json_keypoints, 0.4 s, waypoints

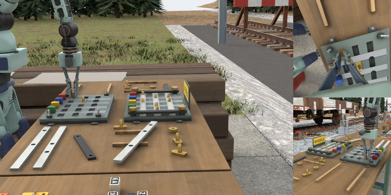R 358 -79 47, 0 0 -100, 100 -1 0, 11. Base. Camera 675 -1828 439, 1 97 -24, 100 -1 -2
{"arm": {"points": [357.9, -79.1, 167.0, 343.0, -79.0, 46.9, 373.7, -79.3, 47.1]}, "base": [0.0, 0.0, 0.000]}

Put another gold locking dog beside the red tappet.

{"arm": {"points": [358.3, -79.0, 167.0, 348.3, -79.0, 47.0, 368.3, -79.3, 47.0]}, "base": [-0.3, 0.0, 0.000]}
